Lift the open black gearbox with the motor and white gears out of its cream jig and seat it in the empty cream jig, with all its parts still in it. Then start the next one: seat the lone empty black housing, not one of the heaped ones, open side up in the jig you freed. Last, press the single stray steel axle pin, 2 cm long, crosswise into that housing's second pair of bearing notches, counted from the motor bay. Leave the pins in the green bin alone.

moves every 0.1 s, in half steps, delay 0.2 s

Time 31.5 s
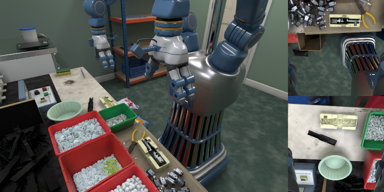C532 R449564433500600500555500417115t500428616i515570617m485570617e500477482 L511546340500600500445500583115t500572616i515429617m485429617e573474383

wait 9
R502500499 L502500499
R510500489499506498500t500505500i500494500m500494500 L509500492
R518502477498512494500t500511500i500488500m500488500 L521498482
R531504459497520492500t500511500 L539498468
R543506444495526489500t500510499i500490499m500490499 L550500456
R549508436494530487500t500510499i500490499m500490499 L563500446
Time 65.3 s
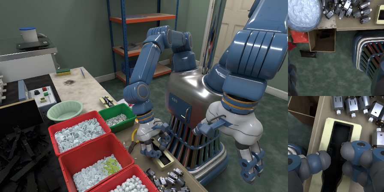C532 R510617348536585461425501434013t500482607i515515608m485520611e515539435 L542574312500600500445500583115t500572616i515429617m485429617e586505375

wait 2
Rt500501499m500498499
Rt500501500m500499500
Rt500499500i500501500m500501500
Rt500498500i500502500m500502500
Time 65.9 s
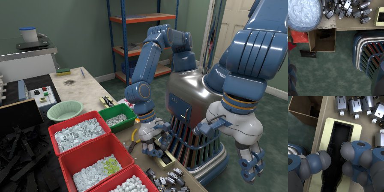C532 R511617348536585461425501434013t500482607i515515608m485519610e516539435 L542574312500600500445500583115t500572616i515429617m485429617e586505375

Rt500497500i500503500m500503500
Rt500496500i500504500m500504500
Rt500494500i500507500m500507499
Ri500507501
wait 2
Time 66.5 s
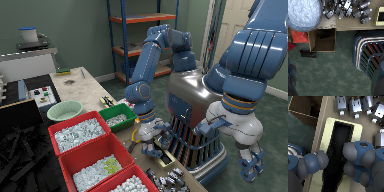C532 R511617348536585461425501434020t500478607i515518608m485522610e515539435 L542574312500600500445500583115t500572616i515429617m485429617e586505375

hold
hold
R500488500
R500474500m499500500
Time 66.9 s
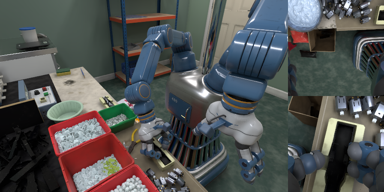C532 R511617348536585461425501434028t500475607i515523609m485527609e515539435 L542574312500600500445500583115t500572616i515429617m485429617e586505375

R501456502m500498500
R501448502m500497500
R500454500
R502468499
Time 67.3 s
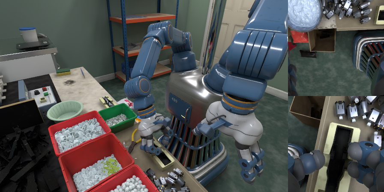C532 R511610348536585461425501434028t500475607i515524609m485526609e516536436 L542574312500600500445500583115t500572616i515429617m485429617e586505375

R503482501
hold
hold
hold
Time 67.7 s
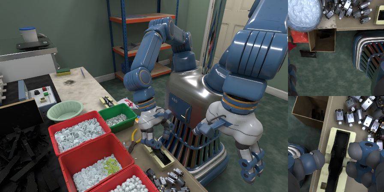C532 R511604348536585461425501434027t500475607i515524609m485524609e517532437 L542574312500600500445500583115t500572616i515429617m485429617e586505375

R494502499500494507500t500504500i500495500m500495500
R491502496500488514500
R488502496498484520500t500504500m500495500
R486504497501480523500t500504500i500495500m500495500
R483504496500478526500t500504500i500495500m500495500
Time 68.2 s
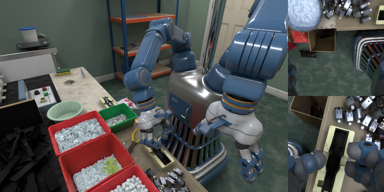C532 R510605348533587463428497430022t500477607i515521609m485522609e518532437 L542574312500600500445500583115t500572616i515429617m485429617e586505375

R485506495500478526500t500504500m500495500
R483506496500478526500i500498500m500498500
R485504495500478526500t500502499i500497499m500497499
R483504496498478527500t500502501i500499500m500499500
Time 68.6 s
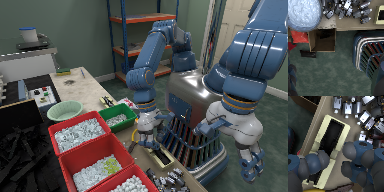C532 R507606347522592467442485420013t500481608i515517610m485517610e521534434 L542574312500600500445500583115t500572616i515429617m485429617e586505375

R483504496498478527500t500501499i500498499m500498499
R485504495500478526500t500504498i500497498m500496498
R485504495501478528500t500501500i500499500m500499500
R483504496501478528500i500500501
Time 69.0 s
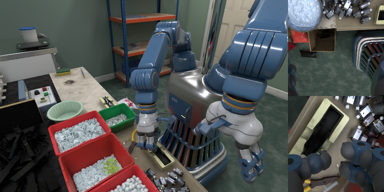C532 R503607346509595469460475412009t500483608i515515609m485515609e524535433 L542574312500600500445500583115t500572616i515429617m485429617e586505375

R485504498500478526500i500501501m500501501
R483506496500478526500
R482508495500478526500
R476516492498482523500
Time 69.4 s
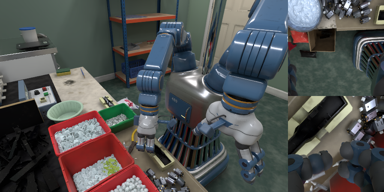C532 R499608345495595470482469407007t500484607i515514609m485514609e527535431 L542574312500600500445500583115t500572616i515429617m485429617e586505375

R469522489497486518500
R472522489500490512500
R481520493
R492510495
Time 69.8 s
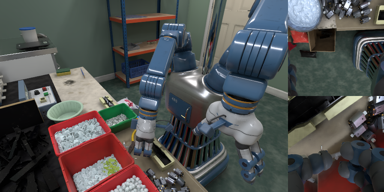C532 R494611343483593467500467406008t500484608i515514609m485514609e528537430 L542574312500600500445500583115t500572616i515429617m485429617e586505375

hold
hold
hold
R496512500
